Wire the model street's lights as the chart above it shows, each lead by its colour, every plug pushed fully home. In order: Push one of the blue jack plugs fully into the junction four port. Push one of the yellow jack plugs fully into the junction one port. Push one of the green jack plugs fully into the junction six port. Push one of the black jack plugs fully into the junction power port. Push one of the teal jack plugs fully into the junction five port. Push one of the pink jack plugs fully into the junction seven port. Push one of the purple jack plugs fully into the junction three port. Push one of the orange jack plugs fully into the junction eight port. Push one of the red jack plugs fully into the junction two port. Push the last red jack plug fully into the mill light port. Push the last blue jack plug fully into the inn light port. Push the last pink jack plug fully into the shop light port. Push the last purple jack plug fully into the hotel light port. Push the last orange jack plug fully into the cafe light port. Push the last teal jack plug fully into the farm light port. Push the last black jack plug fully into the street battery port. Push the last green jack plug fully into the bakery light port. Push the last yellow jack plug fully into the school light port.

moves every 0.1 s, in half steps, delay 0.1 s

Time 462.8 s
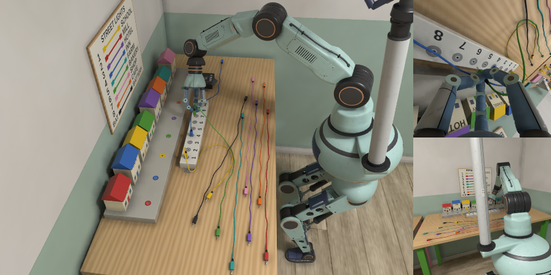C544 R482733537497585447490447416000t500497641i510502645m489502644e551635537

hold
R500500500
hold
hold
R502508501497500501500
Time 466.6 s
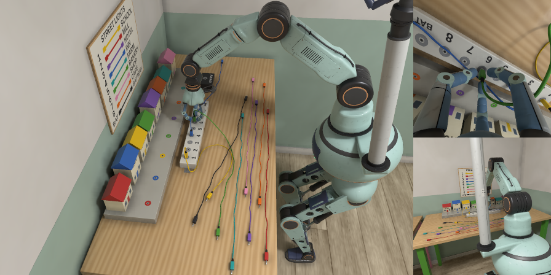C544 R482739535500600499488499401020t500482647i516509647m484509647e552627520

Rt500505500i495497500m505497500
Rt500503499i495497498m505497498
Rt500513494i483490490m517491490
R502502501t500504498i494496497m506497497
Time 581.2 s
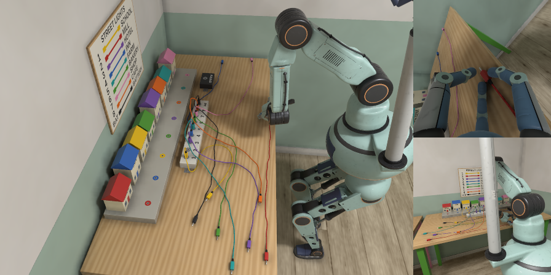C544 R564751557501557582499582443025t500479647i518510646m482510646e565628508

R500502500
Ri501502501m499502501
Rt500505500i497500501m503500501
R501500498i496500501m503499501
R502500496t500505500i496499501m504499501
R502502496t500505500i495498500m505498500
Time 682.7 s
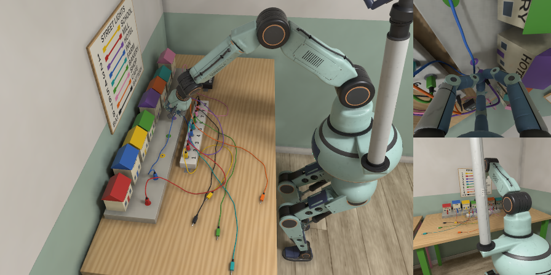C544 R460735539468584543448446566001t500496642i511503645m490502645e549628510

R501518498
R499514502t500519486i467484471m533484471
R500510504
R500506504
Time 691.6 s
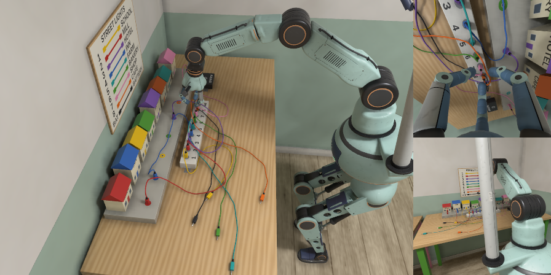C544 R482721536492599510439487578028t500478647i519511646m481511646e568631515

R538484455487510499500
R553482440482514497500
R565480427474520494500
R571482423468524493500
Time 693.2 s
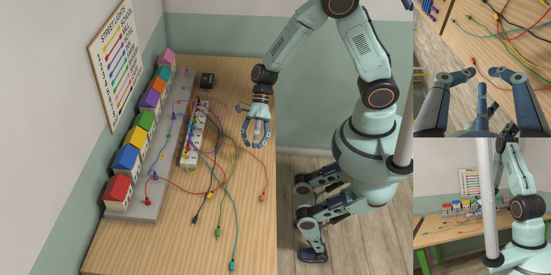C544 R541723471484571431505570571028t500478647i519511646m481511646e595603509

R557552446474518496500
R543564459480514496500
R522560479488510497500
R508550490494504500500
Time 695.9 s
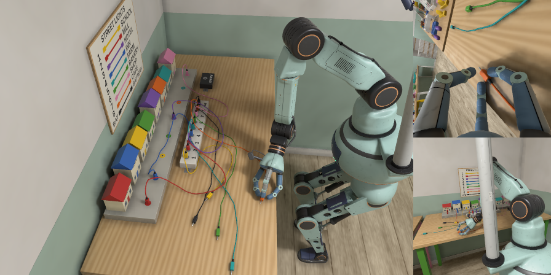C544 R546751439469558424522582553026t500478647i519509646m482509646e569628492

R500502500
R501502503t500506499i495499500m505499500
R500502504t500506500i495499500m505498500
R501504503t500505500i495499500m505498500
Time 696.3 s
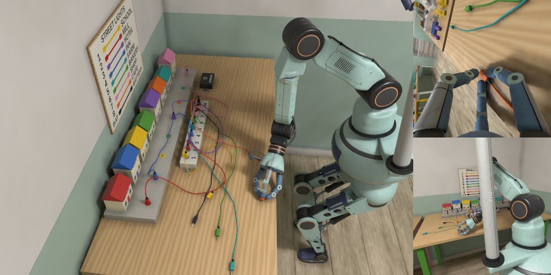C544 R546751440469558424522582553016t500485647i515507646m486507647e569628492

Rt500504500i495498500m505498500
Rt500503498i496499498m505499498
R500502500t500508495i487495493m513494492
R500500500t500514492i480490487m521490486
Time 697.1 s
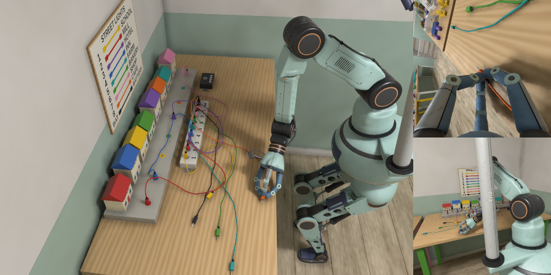C544 R547750440469558424522582553002t500496642i511503645m490502645e570627493

R500462500t500514491i471487478m529488478
R500464500t500515490i470487477m529488477
R500476500m530488477
R500488500
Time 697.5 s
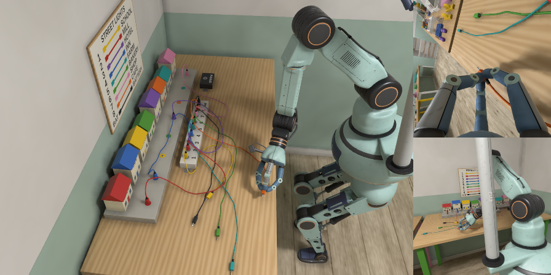C544 R547742440469558424522582553001t500496642i511503645m490502645e576620494

Ri470488477
hold
hold
R500476500t500514491
R500450500
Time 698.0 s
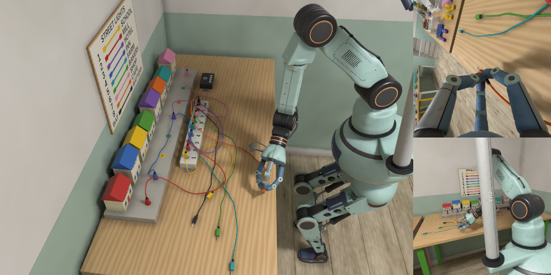C544 R547741440469558424522582553001t500496642i511503645m490503645e577619494

R500442500
R500448500t500513491i470489477m530489477
R500468500
hold
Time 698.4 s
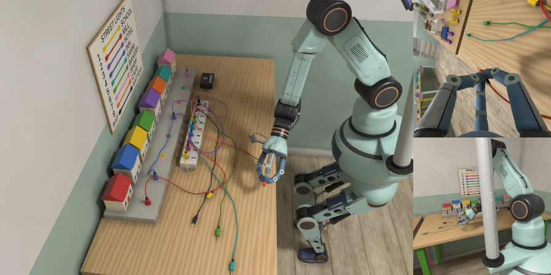C544 R547730440469558424522582553001t500496642i511503645m490503645e587609496

hold
hold
B502500500
B510500500
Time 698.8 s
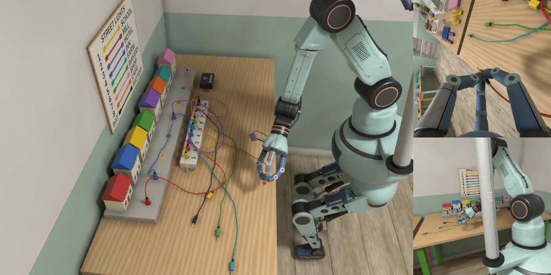C544 R547728440469558424522582553001t500496642i511503645m490503645e588608496

B524500500
Ri469489477m531489477 B537500500
B543500500
B537500500
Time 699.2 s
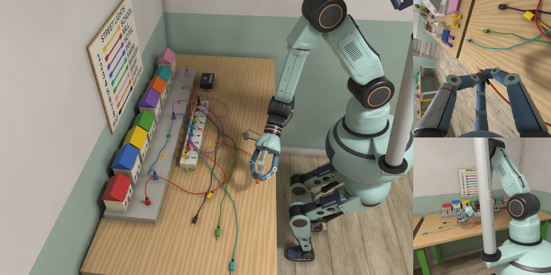C544 R538728441469558424522582553001t500496642i511503645m490503645e579608497

B522500500
R507496499
hold
Rt500512492i468489476m531490476
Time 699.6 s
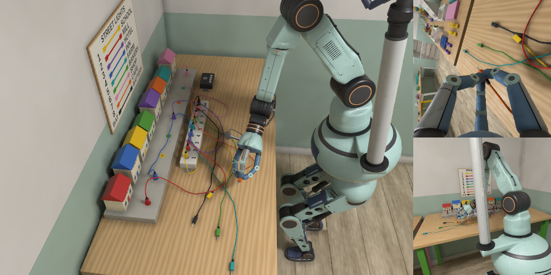C544 R526729443470558424522582553001t500496642i511504645m490503645e567608499

hold
hold
hold
hold
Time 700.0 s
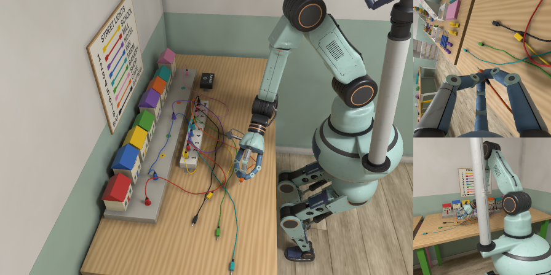C544 R527728442469558424522582553001t500496642i511504645m490503645e568608499

R499514508502500501500
R497526523504498500500
R492520555510494502500
R489506584516492502500
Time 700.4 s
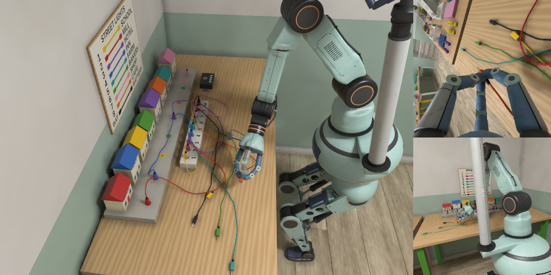C544 R527731445470559425522581555001t500496642i511504645m490503645e566610499

R488492603523490503500t500511493i468489475m532490475
R486484613526486504500
R484482617529484503500
R486480618533484505500i467489474
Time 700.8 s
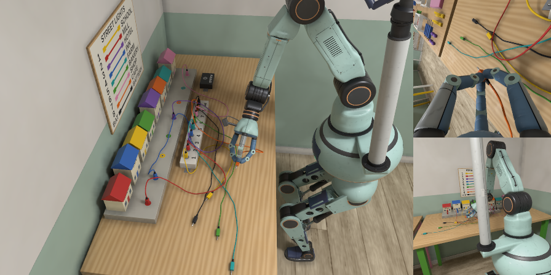C544 R524731466474569432514572568001t500496642i511504645m490503645e571606509

R486478618534484506500
R485480615535484504500i468490475
R485480615537482504500
R484480617539480505500t500510494
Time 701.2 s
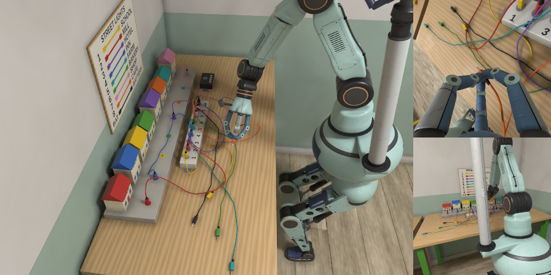C544 R521727492478582447502554584001t500496642i511504645m490503645e579601514

R484480617541480506500
R484480617542480504500
R486480613542482504500i468490476m532491476
R485480615541480506500
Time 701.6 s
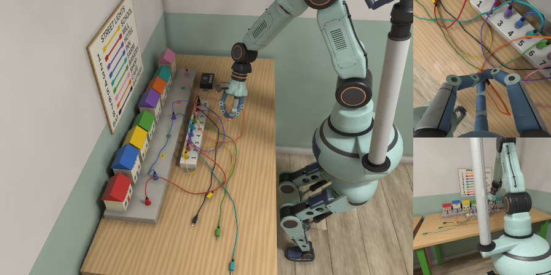C544 R518723518481593470487528595001t500496642i511504645m490503645e584599516

R485480615541480506500
R483480616541480506500
R469480608539482505500t500509494
R448480595539482505500
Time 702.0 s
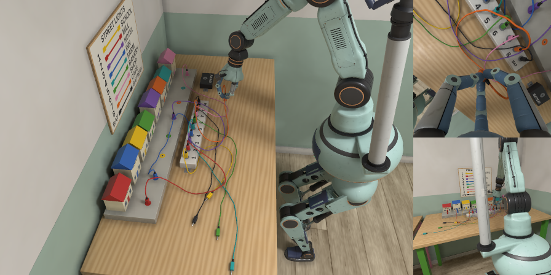C544 R515719545479598495471499596001t500496642i511504645m490503645e585599519

R421482571539482505500t500509495m532492477
R399484547536482506500
R384486524534482506500
R381490510534484507500m531492477
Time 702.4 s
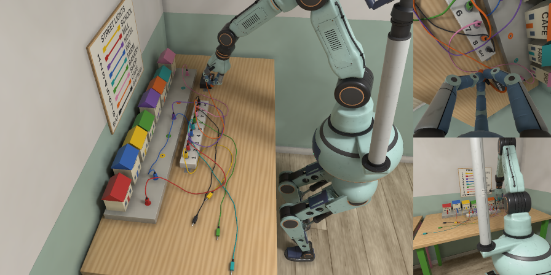C544 R499715562475595518459473587002t500496643i511504645m490503645e578603521

R382506503532486507500t500508495i469491477
R388526504528486505500m531492478
R409554501524488505500
R437574500521490507500
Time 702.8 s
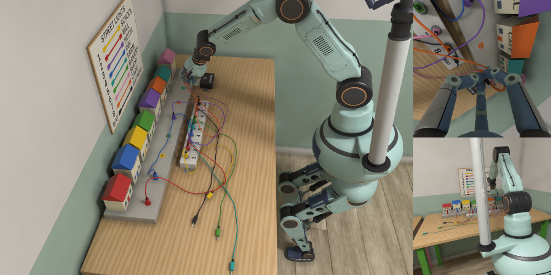C544 R474716565469588536451453573002t500496643i511504645m490503645e563614521

R463570500513492505500t500507496m530493479
R481556499i469492478
R492538503
R496522509
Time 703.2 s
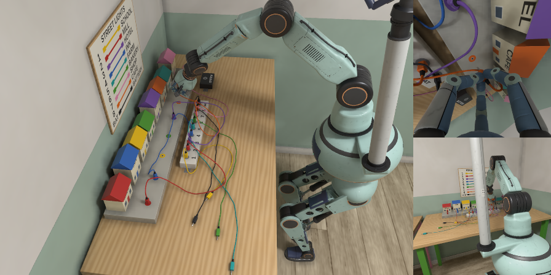C544 R464730566465584542449445566002t500496643i511504645m490503645e553625522

R498510510
R500504506
hold
R500502500
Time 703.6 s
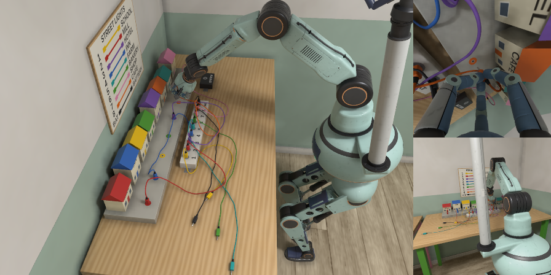C544 R464733568465583542449445566002t500496643i511504645m490503645e552627523

hold
Rt500506497
R501496498m531494479
R503480497503502499500
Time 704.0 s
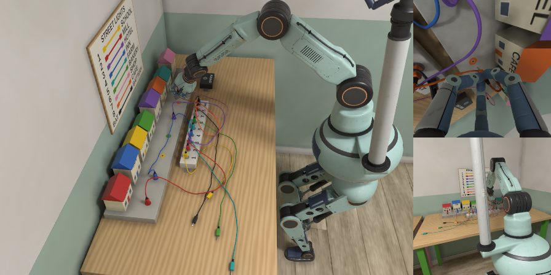C544 R464734568465583542449445566002t500496643i511504645m490503645e552627523

R506462496505500498500i470492478m530494479
R512444498503490499500t500506497
R517434501501478498500t500505497i470492479m530494480
R523432501501466498500i470493479
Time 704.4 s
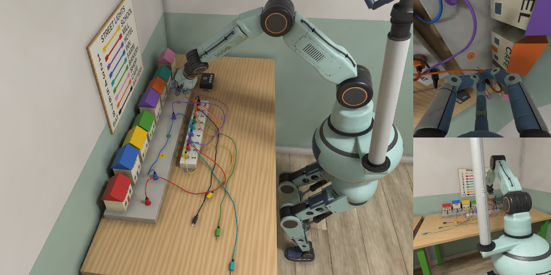C544 R465726567464583543447444563002t500496643i511504645m490503645e556622522

R525440502500460500500
R522454505500458500500m529495480
R517466505500458500500m530494480
R513476505501458498500
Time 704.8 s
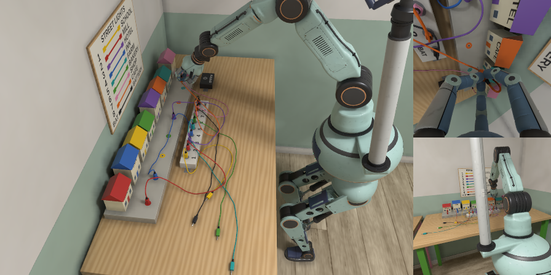C544 R470713567454583531431444546002t500496643i511504645m490503645e566612523

R508484506501460498500m530494479
R505490504500458500500
R502496505500454500500
R499500508500448500500i470492478
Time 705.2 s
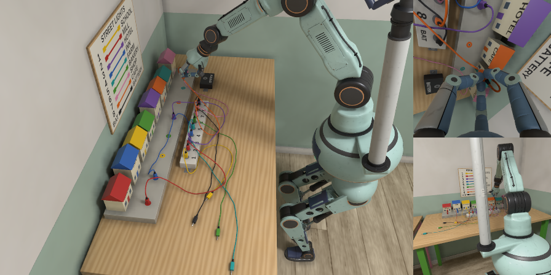C544 R472709568446583516420444522002t500496643i511504645m490503645e571609526

R494508508500444500500
R491516507500444500500
R488528508500446500500
R485538509500448500500m531494479
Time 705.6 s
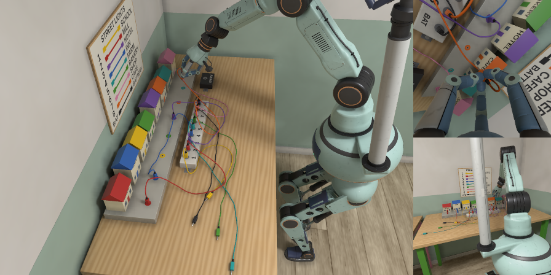C544 R471710568445583493418444488002t500496643i511504645m490503645e568613533

R484552508500452500500
R484564508500460500500
R487560505499472502500
R492548503499484502500
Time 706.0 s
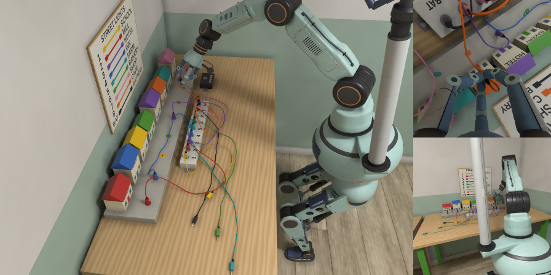C544 R468721570451583474427445461002t500496643i511504645m490503645e560626542

R496538500502492501500t500504498
R497534501i469493478
R495526502
R490518503m531495479
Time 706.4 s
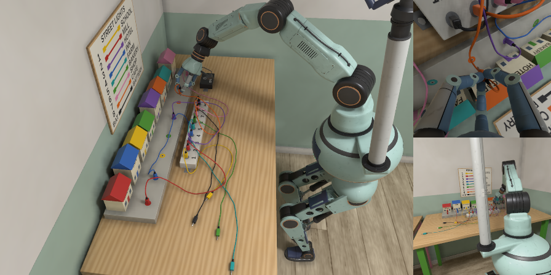C544 R466731570453583470431444454002t500496643i511504645m490503645e557633546

R489512500
R492506499
hold
hold
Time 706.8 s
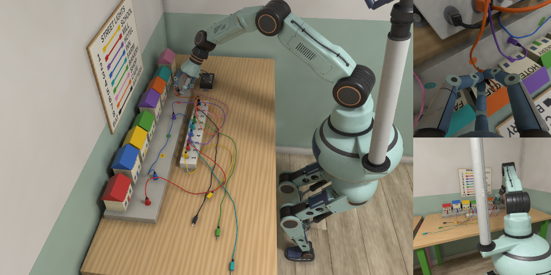C544 R464733570453583470431444454002t500496643i511504645m490504645e555636546

R506478500500498500500
R517454501500492500500
R532434500500486500500t500503498
R544424503500480500500
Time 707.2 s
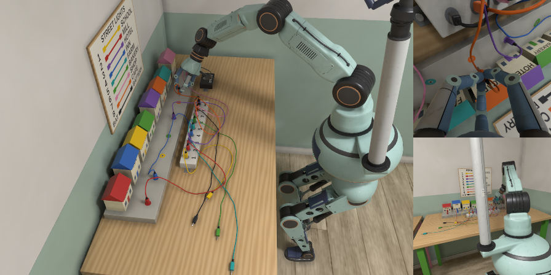C544 R466729570453583469432444453002t500496643i511504645m490504645e557633546

R555428503500476500500
R560440505500476500500t500504498m531494478
R558456511500480500500t500505497i468492476m532494476
R549474518499486497500m533493476
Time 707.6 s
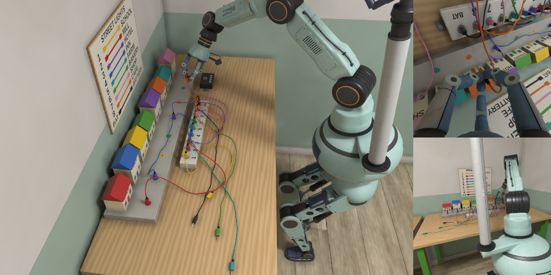C544 R478713571458583463441444442002t500495643i511504645m490503645e565623545

R531486524499492497500m533494477
R515496528t500506497i467491475m533493476
R505502519
R502500512m533493475
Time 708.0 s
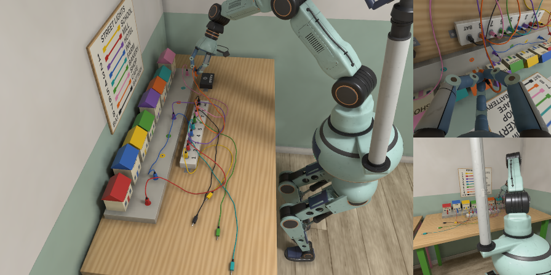C544 R485710575461583460444444439002t500496643i511504645m490503645e568622547

hold
Rt500505497i467492475m533494476
hold
Rt500504498i467492476
R497502501
